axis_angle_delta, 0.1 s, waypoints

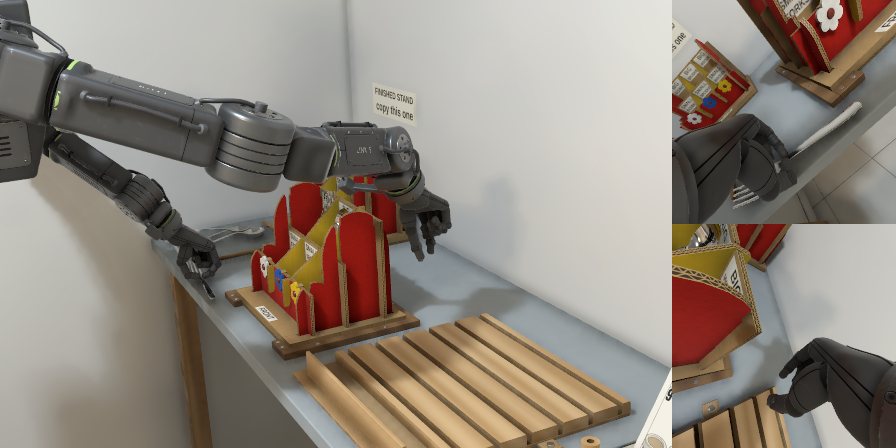R 669 -134 122, 6 -18 -98, 80 59 -6, 14, tips 13 21 105, 13 58 105, 5 36 62, -8 34 56, -18 33 50. L 401 283 -13, 0 -1 -100, -100 3 0, 0, tips 15 -31 90, 16 -45 91, 5 -37 57, -9 -34 51, -18 -33 46. Base. Camera 36 -1334 612, 36 88 -31, 92 -39 -6

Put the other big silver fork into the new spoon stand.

right position: 0.0 -0.1 0.0; rotation: 0.47 -0.65 -0.59 0.5; thumb: 0.0 0.0 0.0; index: 0.0 0.0 0.0; middle: 0.0 0.0 0.0; ring: 0.0 0.0 -0.1; little: 0.0 0.0 -0.1
left position: 0.0 0.0 1.4; rotation: 0.47 -0.33 -0.82 0.2; thumb: 0.0 -0.2 -0.1; index: 0.0 0.2 -0.1; middle: 0.0 0.0 0.0; ring: 0.0 0.1 0.1; little: 0.0 0.0 0.0
base: 0.1 0.0 0.0
